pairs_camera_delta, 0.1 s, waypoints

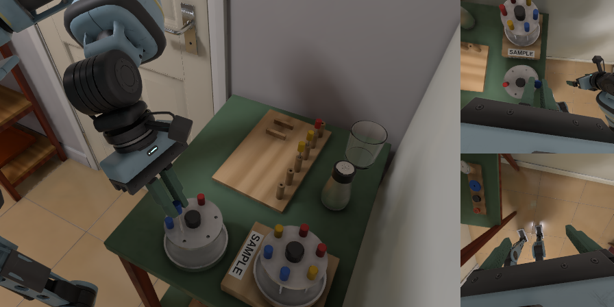R -190 434 568, 1 69 73, -10 72 -68, 110. L -86 80 530, 35 80 49, -60 59 -54, 12. Base. Camera 1474, -1 -69 -73

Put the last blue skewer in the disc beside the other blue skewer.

R: position x=+0 y=+0 z=+0 | L: position x=+0 y=+0 z=+0 grip=-12 | base forward=+0 left=+0 turn_left=+0.0
